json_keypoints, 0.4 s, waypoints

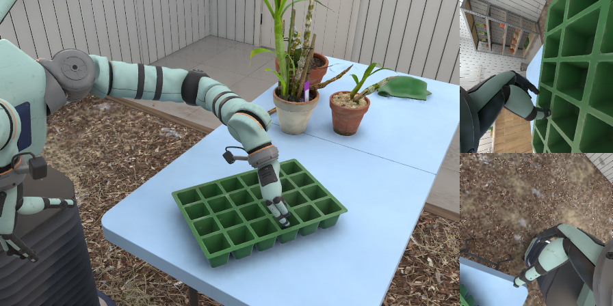R 451 -90 200, 17 62 -77, -21 -74 -64, 81, tips 13 -11 103, 18 89 104, 3 89 105. L 679 282 64, 39 27 -88, -56 83 0, 23, tips 13 -15 105, 13 -64 106, 5 -37 62. Camera 955 -357 683, -45 70 -56, 84 54 0
{"right": {"points": [429.8, -164.5, 291.9, 461.0, -53.1, 232.3, 440.2, -127.4, 167.6], "thumb": [13.1, -10.6, 103.2], "index": [18.0, 89.4, 104.1], "middle": [2.9, 89.2, 105.2]}, "left": {"points": [631.5, 250.3, 169.3, 666.6, 299.8, 63.6, 690.5, 264.6, 63.6], "thumb": [13.0, -15.1, 104.7], "index": [12.6, -63.7, 105.5], "middle": [5.4, -36.8, 61.5]}}

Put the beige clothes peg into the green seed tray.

{"right": {"points": [430.0, -164.6, 291.8, 461.2, -53.2, 232.2, 440.4, -127.4, 167.6], "thumb": [13.2, -10.6, 103.2], "index": [17.9, 88.8, 104.4], "middle": [3.0, 89.4, 105.2]}, "left": {"points": [631.3, 250.0, 189.7, 666.2, 299.6, 84.0, 690.5, 264.0, 84.0], "thumb": [13.1, -14.9, 104.7], "index": [12.7, -64.2, 105.5], "middle": [5.4, -36.9, 61.8]}}
